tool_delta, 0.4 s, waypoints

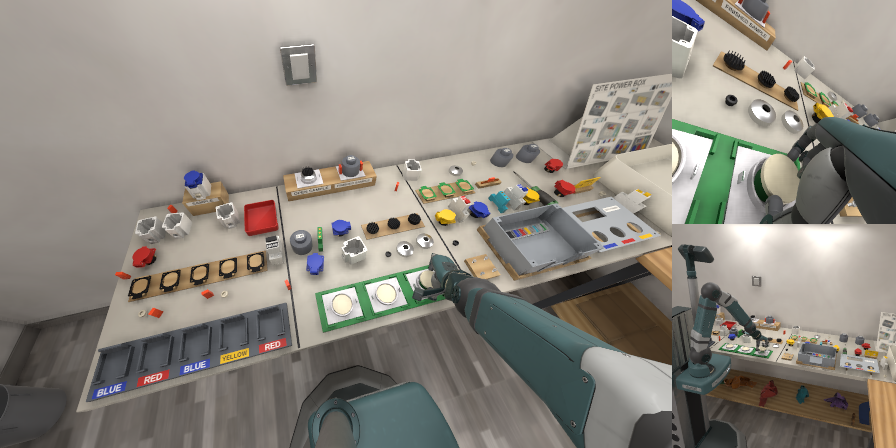R 260 600 228, 0 100 0, 26 0 97, 31, tips 15 16 108, 16 78 109, 6 45 65. Base. Head 76 55. Camera 633, 0 82 57, 100 0 0

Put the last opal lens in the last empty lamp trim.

R500499512500500500501t500499502i500501502m500500500 B500500500
